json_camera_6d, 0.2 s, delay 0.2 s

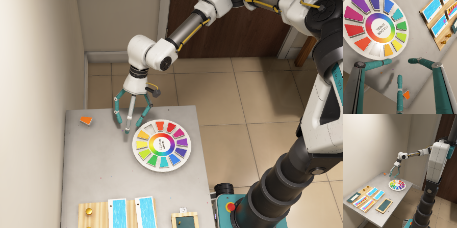R -150 39 1362, -21 82 53, -86 9 -50, 57, tips 0 -35 199, 30 17 200, -30 18 200. Base. Camera 1251, 9 -53 -84
{"arm": {"position": [-0.150, 0.039, 1.362], "rotation": [0.457, 0.560, -0.691, -0.864, 0.095, -0.495], "gripper": 0.057, "thumb": [0.000, -0.035, 0.199], "index": [0.030, 0.017, 0.200], "middle": [-0.030, 0.018, 0.200]}, "base": [0.000, 0.000, 0.000]}

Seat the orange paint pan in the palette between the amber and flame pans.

{"arm": {"position": [-0.279, 0.012, 1.378], "rotation": [0.354, 0.492, -0.796, -0.905, -0.034, -0.423], "gripper": 0.057, "thumb": [0.000, -0.035, 0.199], "index": [0.030, 0.017, 0.199], "middle": [-0.030, 0.018, 0.200]}, "base": [0.000, 0.000, 0.000]}
